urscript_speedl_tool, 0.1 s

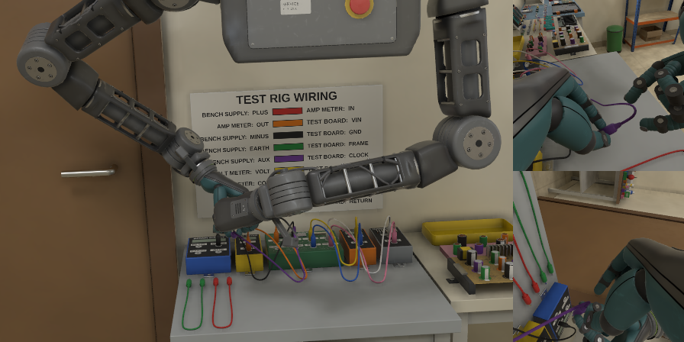R -63 450 1401, -3 50 86, -100 1 -4, 14, tips 15 26 124, 16 67 125, 6 43 74, -10 40 66. L -67 472 1457, 2 87 -50, -100 0 -4, 0, tips 15 -36 125, 16 -57 126, 6 -44 66, -10 -41 58. Base. Camera 610, -1 23 97, 100 4 0

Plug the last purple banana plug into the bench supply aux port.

speedl(in_tool([0.005, 0.011, 0.153, 0.00, 0.00, 0.00]), a=5) # right
rq_move(228) # right
set_thumb([0.000, 0.027, 0.009]) # right
set_index([0.006, -0.051, 0.001]) # right
set_middle([0.000, 0.000, 0.000]) # right
set_ring([0.000, 0.000, 0.000]) # right
speedl(in_tool([0.000, 0.000, 0.000, 0.00, 0.00, 0.00]), a=5) # left
rq_move(255) # left
set_thumb([0.000, 0.000, 0.000]) # left
set_index([0.000, 0.000, 0.000]) # left
set_middle([0.000, 0.000, 0.000]) # left
set_ring([0.000, 0.000, 0.000]) # left
set_base([0.000, 0.000, 0.00])
